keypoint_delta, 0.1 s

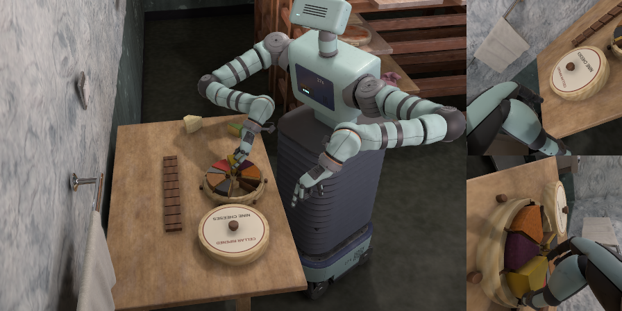R -15 1011 1243, -56 82 5, -8 0 -100, 37, tips 12 6 105, 13 74 105, 5 37 53. L 187 902 936, 0 100 0, 89 0 46, 55, tips 13 6 104, 13 -85 105, 6 -37 62. Base. Camera 1098, -1 62 78, 100 2 0

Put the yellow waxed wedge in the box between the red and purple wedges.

R500510500499499484502499515t500513499i500487500m500500500 L500500500504500502496500498t500501500i500500500m500500500 B500500500
